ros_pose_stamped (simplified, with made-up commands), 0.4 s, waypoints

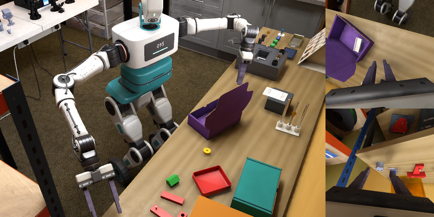R 613 -678 70, 73 -21 -65, 28 96 0, 74. L 484 254 137, 12 -21 -97, -64 73 -24, 25. Base. Camera 1157 -957 1064, -54 53 -65, 68 73 2
right_pose: {position: {x: 0.6128, y: -0.6781, z: 0.0702}, orientation: {x: 0.127, y: 0.898, z: -0.061, w: 0.416}}
right_gripper: {position: 0.0743}
left_pose: {position: {x: 0.4841, y: 0.2537, z: 0.1365}, orientation: {x: -0.349, y: 0.929, z: -0.122, w: 0.018}}
left_gripper: {position: 0.0245}
base: {forward: 0.0000, left: 0.0000, turn_left: 0.000}

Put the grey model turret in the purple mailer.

right_pose: {position: {x: 0.6170, y: -0.6776, z: 0.0663}, orientation: {x: 0.128, y: 0.898, z: -0.062, w: 0.417}}
left_pose: {position: {x: 0.4840, y: 0.2537, z: 0.1366}, orientation: {x: -0.349, y: 0.929, z: -0.123, w: 0.017}}
